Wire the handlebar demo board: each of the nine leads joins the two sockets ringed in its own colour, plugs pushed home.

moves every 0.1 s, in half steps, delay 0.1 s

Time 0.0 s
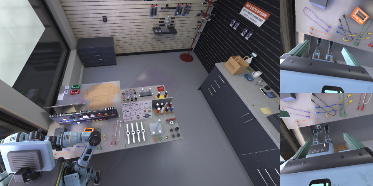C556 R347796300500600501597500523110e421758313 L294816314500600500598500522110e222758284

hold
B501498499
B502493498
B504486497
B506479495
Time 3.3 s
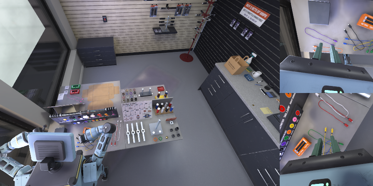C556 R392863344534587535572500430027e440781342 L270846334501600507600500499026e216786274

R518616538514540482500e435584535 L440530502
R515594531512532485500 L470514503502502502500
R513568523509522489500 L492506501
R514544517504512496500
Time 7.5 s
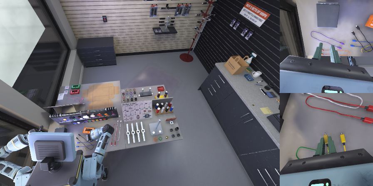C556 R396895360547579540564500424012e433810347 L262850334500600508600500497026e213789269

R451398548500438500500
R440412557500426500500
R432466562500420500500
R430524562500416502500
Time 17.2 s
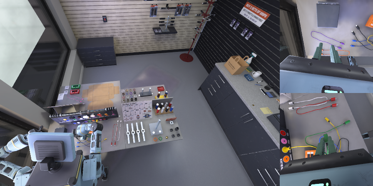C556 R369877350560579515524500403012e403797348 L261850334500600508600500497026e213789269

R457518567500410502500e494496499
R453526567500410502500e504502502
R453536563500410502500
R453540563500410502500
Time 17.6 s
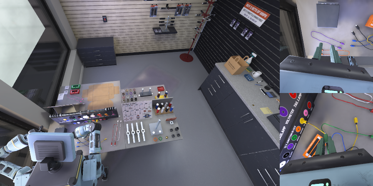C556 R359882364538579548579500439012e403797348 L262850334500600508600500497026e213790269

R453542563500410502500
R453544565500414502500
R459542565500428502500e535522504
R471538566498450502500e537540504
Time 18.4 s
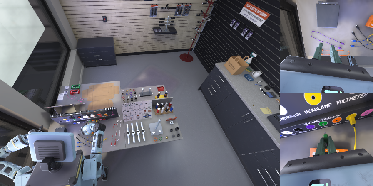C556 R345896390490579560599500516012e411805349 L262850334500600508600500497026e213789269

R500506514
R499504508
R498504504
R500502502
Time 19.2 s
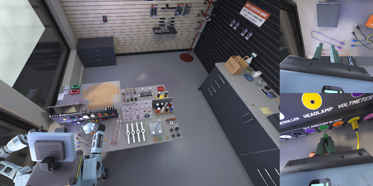C556 R345897392490579561599500516012e411806349 L262850334500600508600500497026e213789269

R495506511504500500500
R495506511504500500500
R497500512
R498500514
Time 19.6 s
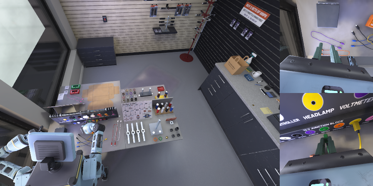C556 R344898395490578562599500516012e409808349 L262850334500600508600500497026e213789269

R496500517
R496500519
R498500518
R498500522
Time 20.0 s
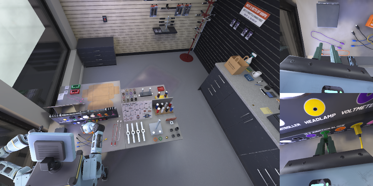C556 R343898397490578562599500516012e408808348 L262850334500600508600500497026e213789269

R499500526
R499502524502500502500
hold
hold
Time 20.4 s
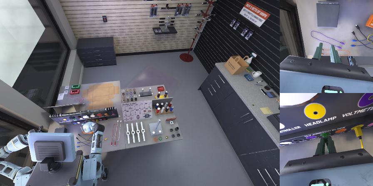C556 R343898398490578561599500516012e408808348 L262850333500600508600500497026e213789269

R501500512
R503500508502500500514
R503500506
hold
hold
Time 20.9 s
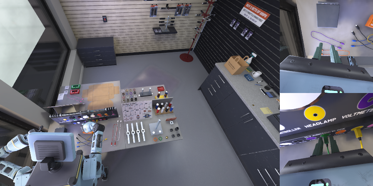C556 R343898399490578562599500516026e408808349 L261850334500600508600500497026e213789269

R500498496
R502482484
R505462467
R498444444500490500500
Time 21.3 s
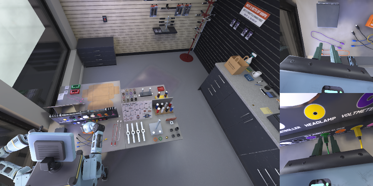C556 R344894396490578562599500516026e410805349 L261850334500600508600500497026e213789269

R485436421500476500500
R461438404500454500500
R438454390498434500500e508448495
R427482381498422498500e502474498
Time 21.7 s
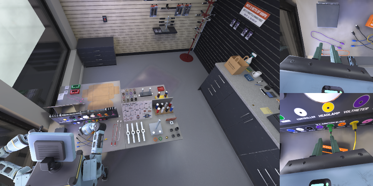C556 R338883379475578558592500540026e415793348 L262850334500600508600500497026e213789269

R425504383498418498500e502512502
R439518402498432500500e504536504
R454516431498450502500e498532502
R466520467500474500500
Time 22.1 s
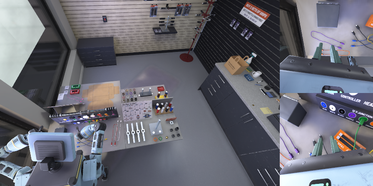C556 R325883357450579537559500581026e415798349 L262850334500600508600500497026e213789269

R474524499500492500500
R483520510
R491512509
R496506504
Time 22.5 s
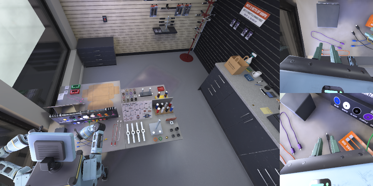C556 R320888355448579533553500585026e411801349 L261850334500600508600500497026e213789269

hold
hold
hold
R498514500
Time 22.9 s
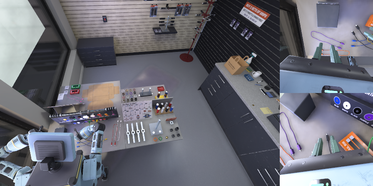C556 R320888356448579533553500585026e411801349 L262850334500600508600500497026e213789269

R494530503
R492546505500502500500e500556498
R491556507e502570496
R492562505498504500500
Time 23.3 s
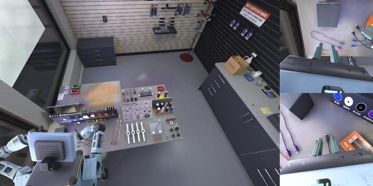C556 R318899357448579533554500584026e411812348 L262850334500600508600500497026e213789269

R490556505
R492542505500502500500
R492526505
R496514502
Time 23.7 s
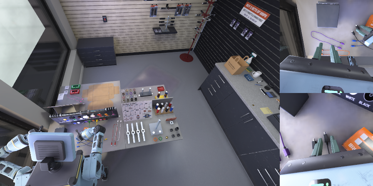C556 R316906358449579534555500583026e408820347 L262850334500600508600500497026e213789269

R498508502
R498506502
hold
R498508502
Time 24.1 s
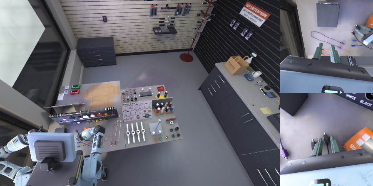C556 R316907358449579534555500583026e408820347 L262850334500600508600500497026e213789269

hold
hold
R498504502
R498502502500500500474
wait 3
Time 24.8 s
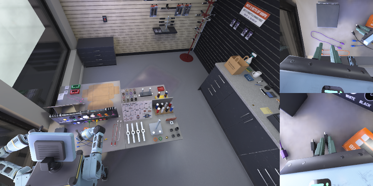C556 R316907358449579534555500583012e408820347 L262850334500600508600500497026e213790269

R498498500
R500478502498504500500
R501452508500510500500
R506424519500522500500
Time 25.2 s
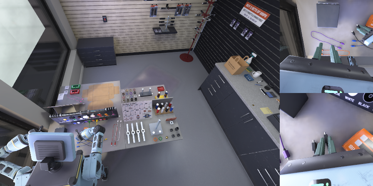C556 R316900359451579537560500580012e408817347 L262850334500600508600500497026e213789269

R511408529500536500500
R515412545500556500500
R518438556500570498500e472472499
R519494562500574498500
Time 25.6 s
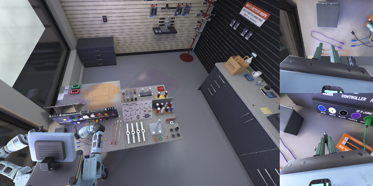C556 R319885368467579551584501554012e407808348 L262850334500600508600500497026e213789269

R517542567500568500500
R509558565500550500500
R499542564502530500500
R495524551502514500500
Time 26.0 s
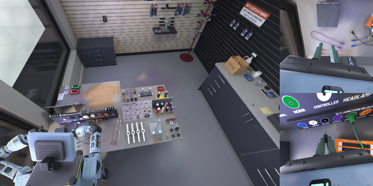C556 R321894383489579561599500517012e397817345 L262850334500600508600500497026e213789269

R496516537
R497510525
R498506516
R497504510
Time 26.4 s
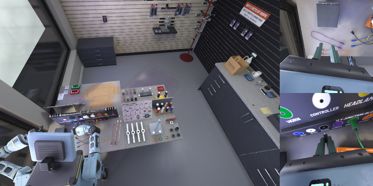C556 R320896388490579561599500516012e395819345 L262850334500600508600500497026e213789269

R499504506
hold
hold
R500500500
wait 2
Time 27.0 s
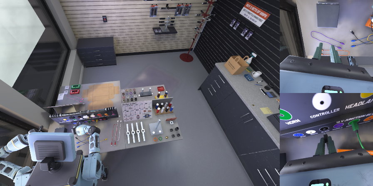C556 R320896389490579561599500516012e395819344 L262850334500600508600500497026e213789269

R498506504
R497510506
R497508508
R497504510
R498502514
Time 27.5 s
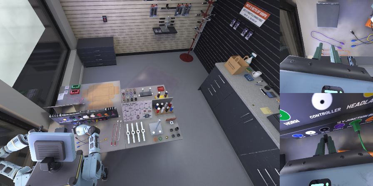C556 R319898390490579561599500517012e393821344 L262850334500600508600500497026e213789269

R498500516
R498498518
R498500520
R497500525
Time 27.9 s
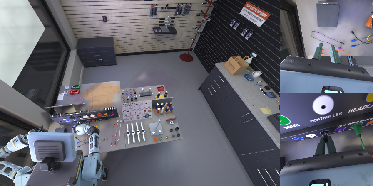C556 R319898393490579560599500517012e392821343 L262850334500600508600500497026e213789269

R497500528
R497500526
hold
hold
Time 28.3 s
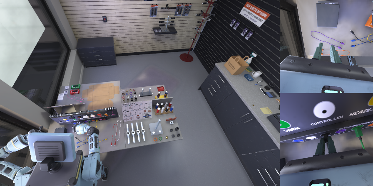C556 R319898394490580560599500516012e392821343 L262850333500600508600500497026e213789269

R501500512
R503500508504500502514
R505500506
hold
hold
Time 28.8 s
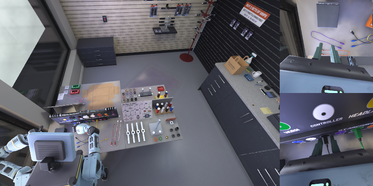C556 R319898395490579561599501516026e392821343 L261850334500600508600500497026e213789269

R500496496
R502482486
R507466471
R519446456498500498500
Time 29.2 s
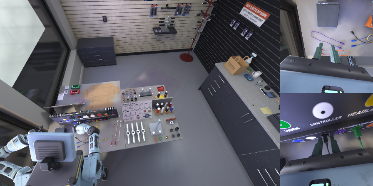C556 R320895393489578561599501516026e395818345 L261850334500600508600500497026e213789269

R538434446494498499500
R569436450488496497500
R596446457483494496500
R609454466479494496500
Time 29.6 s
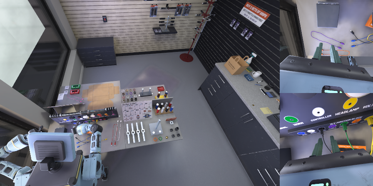C556 R330882382489582556598500519026e411807349 L261850334500600508600500497026e213789269

R613456468479494496500 L504502502500496500500
R615456469479494494500 L525508503506478501500
R613458470479494494500 L549516505512458503500
R602464473481494496500 L567522507515446504500
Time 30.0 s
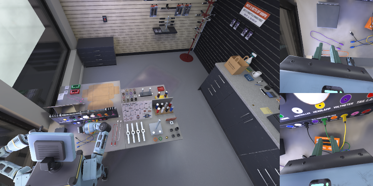C556 R357872375490590542597500524026e436797346 L267852334498599512599501513026e214789272

R590468476483494496500 L573524508517438506500e534480571
R582470479483494496500 L573526506519434506500e547484583
R580470479483496496500 L571528506517434508500e559496596
R582472479485496496500e570482460 L573532504515434510500
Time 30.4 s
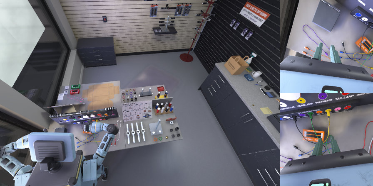C556 R374866371491594532596500528026e454792339 L280857336487597520586501551026e224786290

R586468477485496496500e569484454 L575534504516430514500
R592460476485494496500e574482444 L579536506516426516500
R600464473483494494500e576488437 L583546501512422519500
R608460472481494494500 L588552498511420523500
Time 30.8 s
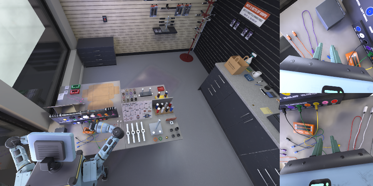C556 R393858366493597521595500531026e471789327 L297865337466592518549501587026e248789314

R608460472481494494500 L592558496509418525500
R590466476483494494500 L594562494505416526500e651568554
R565476483487496493500 L592562494501420524500e640562533
R533486492 L576552494500436518500e619540517
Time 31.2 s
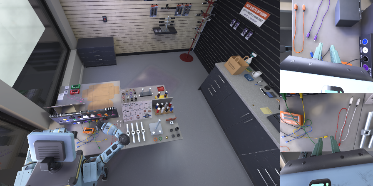C556 R414850360496600509594501535026e482790315 L317877336445583493489502599026e280803327

R512496499 L554540496499454512500e581526505
R500498500 L518528496501474506500e534518500
R498500500500500500500 L489526491
L481520492
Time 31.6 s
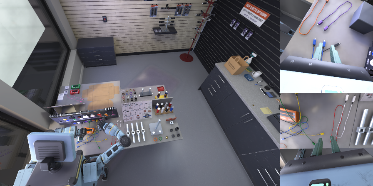C556 R417849360497600507593500536026e483790314 L326886334443578475461500592026e290807328

L487512495
L494506499
L498502500
hold
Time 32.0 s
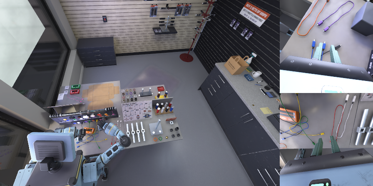C556 R416849360497600507593500536026e483790314 L323888333443579476461500592026e288808328

hold
hold
L500520498
L498546496
L497570494
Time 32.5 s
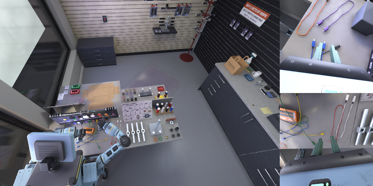C556 R416849360497600507593500536026e483790314 L323893333443579476461500592026e289811328

L497580494
L495562494
L494532497
L494514499
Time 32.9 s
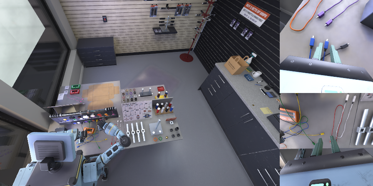C556 R416849360497600507593500536026e483790314 L322905332443579476461500592026e291819327

L496508498
L498504498
L500504498
hold
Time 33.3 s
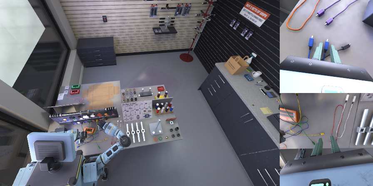C556 R416849360497600507593500536026e483790314 L322906332443579476461500592026e291820326

L500500500
hold
hold
L500500500500500500474
hold
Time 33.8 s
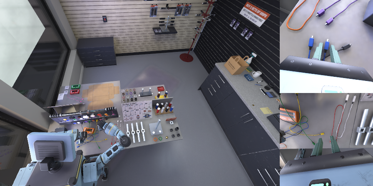C556 R416849360497600507593500536026e483790314 L322907332443579476461500592022e291820326

hold
hold
L498498502500502500500
L494480505500506500500
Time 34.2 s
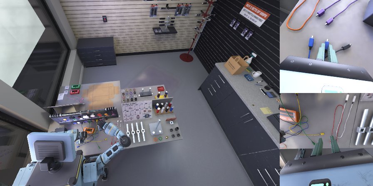C556 R416849360497600507593500536026e483790314 L322906332443579476462500592012e291820326

L489458511500514500500
L481438526500532500500
L470432539500550500500
L463440550498564500500
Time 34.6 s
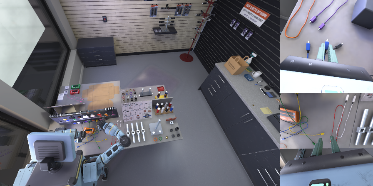C556 R416849360497600507593500536026e483790314 L317895337439579490484500599012e287809328

L460458555498574500500
L460472559500578500500e468440497
L462482558500578500500
L464494556500578500500e449466489
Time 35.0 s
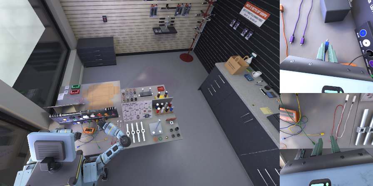C556 R416850360497600507593500536026e483790314 L309888349443579524539500592012e279797327

L466504556500578500500e418500483
L466516554500578500500e401526475
L468526554500578500500e396532467
L470530558500578500500e401532460
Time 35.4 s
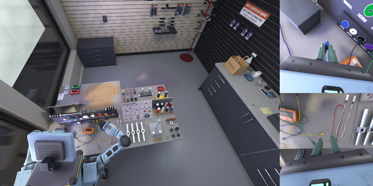C556 R416849360497600507593500536026e483790314 L301891363469579553587500549012e260799322

L474534559500572500500e413534459
L481530562500552500500e438540466
L488526560500532500500e463542476
L491518549500516500500e487528489
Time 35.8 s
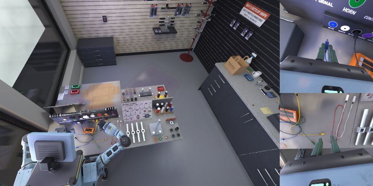C556 R416849360497600507593500536026e483790314 L297897374488579560598501518012e247807315

L494506539
L497502525
L498498516
L497498512
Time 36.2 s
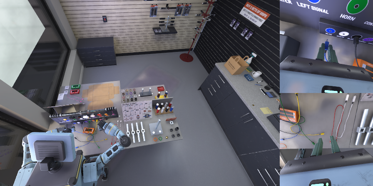C556 R416849360497600507593500536026e483790314 L297898380490579561599501516012e248808315

L499500508
hold
hold
L498500500
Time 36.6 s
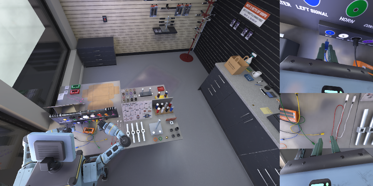C556 R416849360497600507593500536026e483790314 L296898381490579561599501516012e248808315

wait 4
L498500500
hold
hold
hold
L503498514
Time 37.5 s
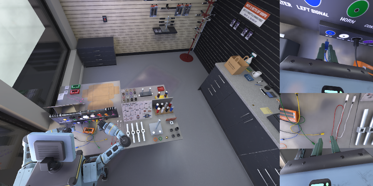C556 R416849360497600507593500536026e483790314 L296898381490579561599501516012e248808315

L505498524502502500500
L505498524
L500500516
L498500514
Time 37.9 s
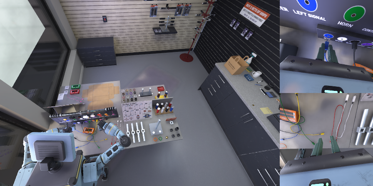C556 R416849360497600507593500536026e483790314 L297897385490578562599500515012e250809316

L498500516
L498500518
L496498519
L496498521
